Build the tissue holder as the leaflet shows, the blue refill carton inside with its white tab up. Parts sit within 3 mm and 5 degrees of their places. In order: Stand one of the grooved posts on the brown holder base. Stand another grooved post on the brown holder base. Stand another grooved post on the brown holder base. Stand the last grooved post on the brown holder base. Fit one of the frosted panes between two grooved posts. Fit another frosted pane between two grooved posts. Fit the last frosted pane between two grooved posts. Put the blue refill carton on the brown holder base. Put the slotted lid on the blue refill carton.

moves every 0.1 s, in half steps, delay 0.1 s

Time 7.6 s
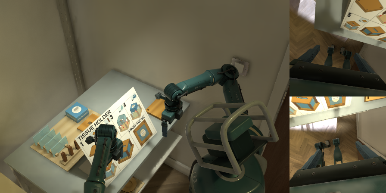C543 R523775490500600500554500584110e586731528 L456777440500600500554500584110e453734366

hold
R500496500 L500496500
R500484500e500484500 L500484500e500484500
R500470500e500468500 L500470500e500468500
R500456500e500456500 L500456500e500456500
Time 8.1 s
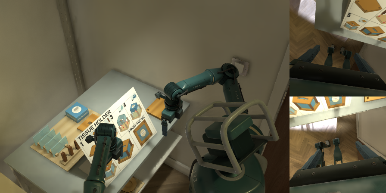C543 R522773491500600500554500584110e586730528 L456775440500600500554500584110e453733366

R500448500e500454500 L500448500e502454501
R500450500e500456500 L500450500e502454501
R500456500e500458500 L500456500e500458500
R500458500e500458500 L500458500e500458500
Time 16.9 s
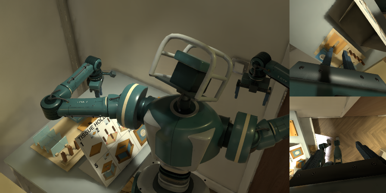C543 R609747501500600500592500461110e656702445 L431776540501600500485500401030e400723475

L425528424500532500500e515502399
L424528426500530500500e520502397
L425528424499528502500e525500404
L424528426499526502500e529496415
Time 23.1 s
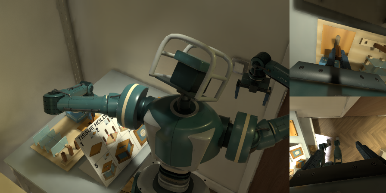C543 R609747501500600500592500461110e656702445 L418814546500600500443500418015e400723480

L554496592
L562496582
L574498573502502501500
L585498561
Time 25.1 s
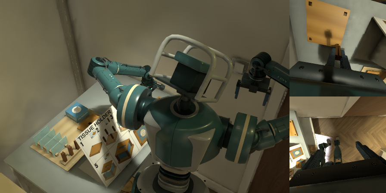C543 R609746501500600500592500461110e656703445 L495816574499600501441500420015e438726540

hold
hold
hold
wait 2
L497512501
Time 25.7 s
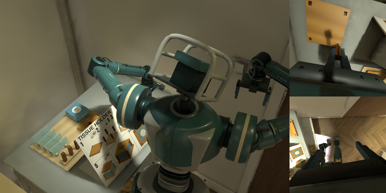C543 R609747501500600500592500461110e656702445 L494816574500600501441500420015e438725540

L497524501
L497526501
L497522501
L499518502
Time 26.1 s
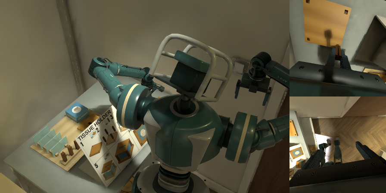C543 R609747501500600500592500461110e656702445 L494820574499600500441500420015e439727541

L500516500
L500516500
L500512500
L500506500
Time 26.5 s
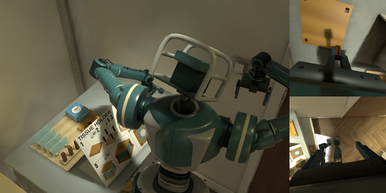C543 R609747501500600500592500461110e656702445 L494824574499600500441500420015e440729541

hold
hold
L500504500498500499515
hold
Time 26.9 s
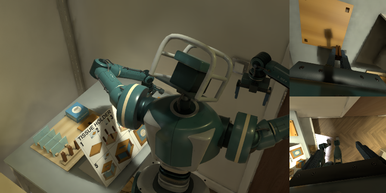C543 R609747501500600500592500461110e656702445 L494824574499600501441500420016e440729541

hold
hold
L500490500
L500474500
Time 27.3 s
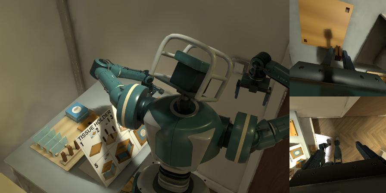C543 R609747501500600500592500461110e656702445 L494824574500600500440500420030e440729541

L500450500
L500424500
L500404500
Re499500502 L499394502e475458486
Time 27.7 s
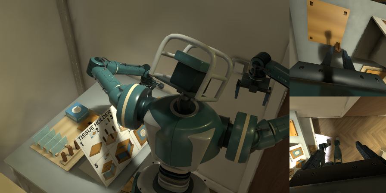C543 R609747501500600500592500461110e656702445 L494812574500600500441500420030e437725540

L497390501e480460487
L496390500e479464484
L484402496e473470478
L464424491
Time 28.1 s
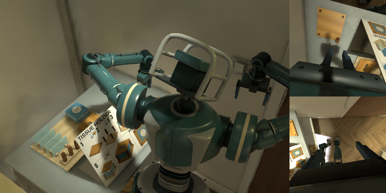C543 R609747501500600500592500461110e656702445 L493789574500600500441500420030e432717536

L439454487
L415486480500498500500
L400508479
L393520475
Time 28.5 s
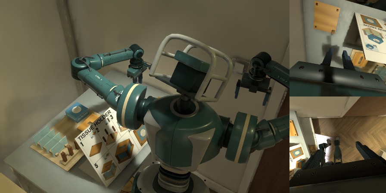C543 R609747501500600500592500461110e656702445 L479781571500600501441501419030e421716527

L394524473
L396526472499498502500
L396526470
L398526462
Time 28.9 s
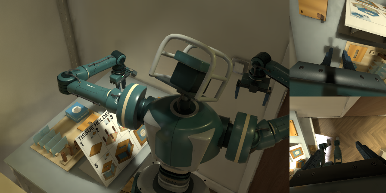C543 R609747501500600500592500461110e656702445 L456786565500600500442500419030e409722510

L403526453
L406526446e474528406
L413526438500498500500
L417528431
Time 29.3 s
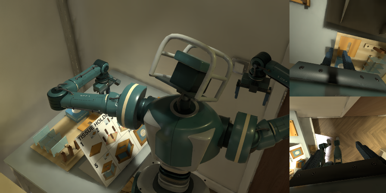C543 R609746501500600500592500461110e656702445 L436792554500600500442500418030e402726491

L423528423
L431526418e500508397
L436524412499498502500e507508392
L440524410e514502396
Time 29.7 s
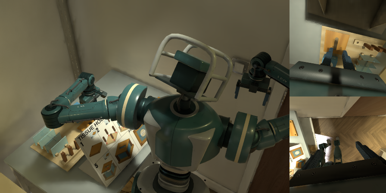C543 R609747501500600500592500460110e656702445 L420798537500600500443500418030e400730469

L444526407e521498400
L444526407
L449524410e524462424
L451522418e517432445
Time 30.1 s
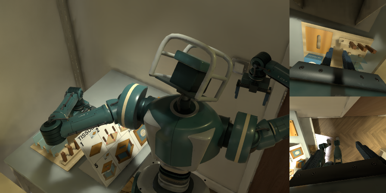C543 R609747501500600500592500461110e656702445 L409803518500600500443500418030e405729447

L461524435e511432472
L472532455e504452493
L487536474500498500500e498474508
L494530490e494484515
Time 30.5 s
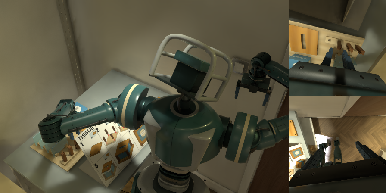C543 R609747501500600500592500460110e656702445 L402809505500600500444500417030e407717440

L498518499e494492515
Le496494511
L500502500
hold
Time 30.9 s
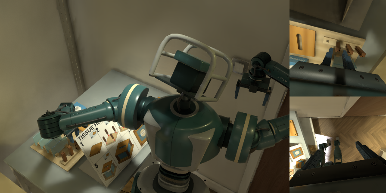C543 R609747501500600500592500461110e656702445 L401812505500600500444500417030e406715443

hold
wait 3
L502514501e495496513
L502530501e489486528
L501540498e487488541
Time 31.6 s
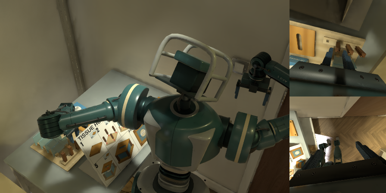C543 R609747501500600500592500461110e656702445 L401813505500600500444500417030e406714444

L499542497e487492545
L500534500
L500522500
L502512501
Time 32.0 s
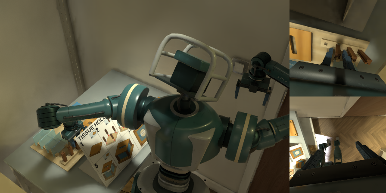C543 R609746501500600500592500461110e656702445 L401822504500600500444500417030e403713452

L500504500
hold
L500500500500502500470
hold
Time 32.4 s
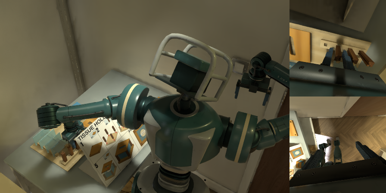C543 R609747501500600500592500461110e656702445 L401823505500600500444500417030e403714453

L500500500500500500500
hold
hold
hold
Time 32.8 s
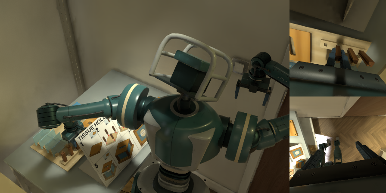C543 R609747501500600500592500461110e656702445 L401823505500600500444500417015e403714453

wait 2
L500484500
L500466500
L505458507500498500500
L513462518500496500500
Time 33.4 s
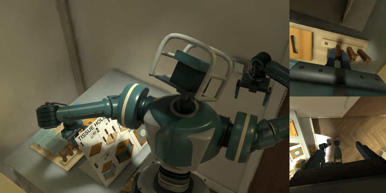C543 R609747501500600500592500461110e656702445 L401819505500600500444500417015e404712451

L527476542500490500500e495504518
L539492562500486500500e487516541
L549498582500480500500e483526568
L554498592500476500500e483526580
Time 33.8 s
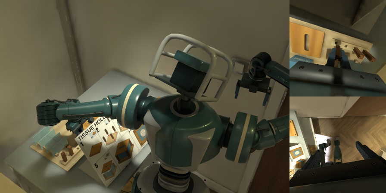C543 R609747501500600500592500461110e656702445 L408814515500600500451500413015e403711455

L556498593500474500500e488528585
L556498593501470498500e493530583
L557498591501468498500e499528589
L559498592501466498500e506524592
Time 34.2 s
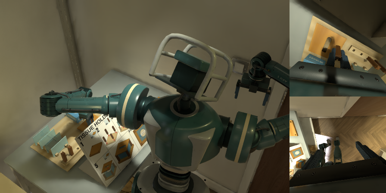C543 R609747501500600500592500461110e656702445 L419814535500600500470500405015e400717472

L561498588500466500500e512518594
L565498584500464500500
L571496583502462501500
L575496580502462501500
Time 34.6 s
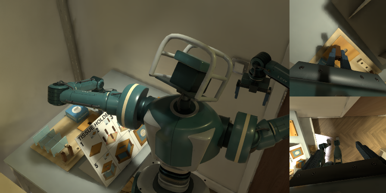C543 R609747501500600500592500460110e656702445 L432813553500600500495500400015e402722492

L578498573500462500500
L583498569501460498500
L586498563501462498500
L588498560500462500500
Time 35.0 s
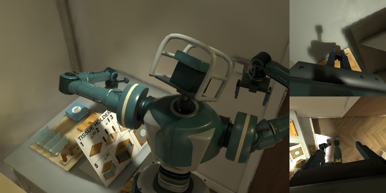C543 R609747501500600500592500461110e656702445 L449813569500600501524500403015e410724511

L593498556500462500500e559504576
L597498551502462501500e563500572
L598496545503464499500
L597498540501466498500
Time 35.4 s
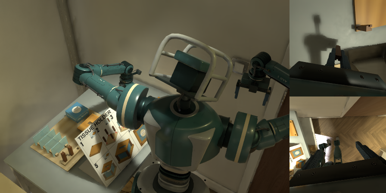C543 R609747501500600500592499461110e656702445 L469812581500600501549501413015e422725528

L600498539500468500500
L601498537500470500500
L601498535500472500500
L597498535501474498500e588506544
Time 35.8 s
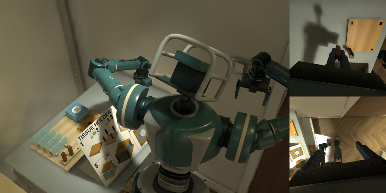C543 R609747501500600500592499461110e656702445 L490812589500600501568501427015e438728540

L587498532503478499500
L575498530502484501500
L557508520500488500500
L538520514500492500500
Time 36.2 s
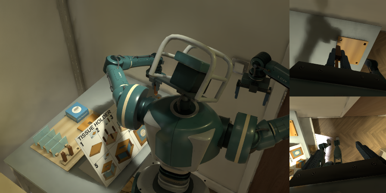C543 R609747501500600500592500461110e656703445 L508811596500600501578501437015e455729547

L518524508501496498500
L507520504
L500512500
L500504500
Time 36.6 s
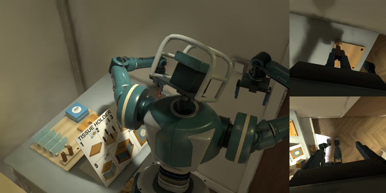C543 R609747501500600500592500461110e656703445 L511816598500600501580501440015e461732549

hold
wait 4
L498512499
L498524499
L498528499
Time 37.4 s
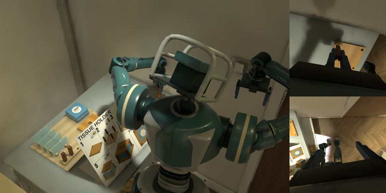C543 R609747501500600500592500461110e656703445 L511817597500600501580501440015e461733549

L500520500
L500518500
L500516500500498500500
L500516500
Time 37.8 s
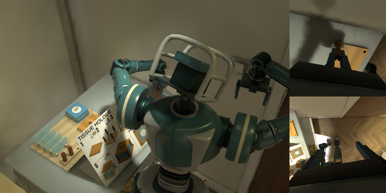C543 R609747501500600500592500461110e656703445 L511822597500600501580501440015e463736548

L498514499
hold
hold
hold
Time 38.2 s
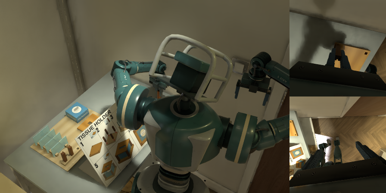C543 R609747501500600500592500461110e656703445 L511824597500600502580501440015e463737548

L500502500499500502515
hold
L501502498
hold
